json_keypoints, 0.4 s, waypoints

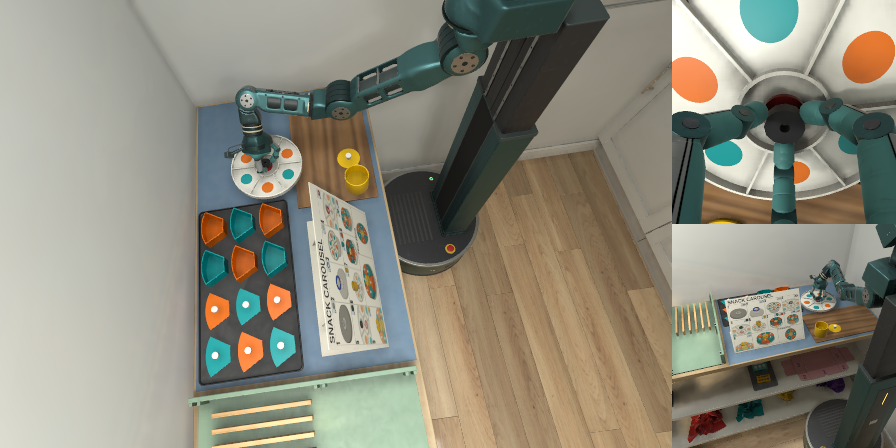R 643 -17 57, 0 0 -100, -17 -99 0, 31, tips 0 -24 152, 21 12 153, -20 12 152. Base. Camera 434 668 1117, 1 -37 -93, -99 14 -6
{"arm": {"points": [643.2, -16.7, 176.5, 647.4, 8.0, 56.5, 638.7, -42.0, 56.6], "thumb": [0.0, -23.9, 152.2], "index": [20.6, 11.9, 152.6], "middle": [-20.1, 11.6, 152.2]}, "base": [0.0, 0.0, 0.000]}

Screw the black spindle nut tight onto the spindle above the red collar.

{"arm": {"points": [643.7, -16.6, 176.4, 642.6, -1.2, 56.4, 644.6, -33.0, 56.5], "thumb": [0.0, -6.3, 144.5], "index": [-1.9, -0.4, 139.8], "middle": [2.3, -1.1, 139.7]}}
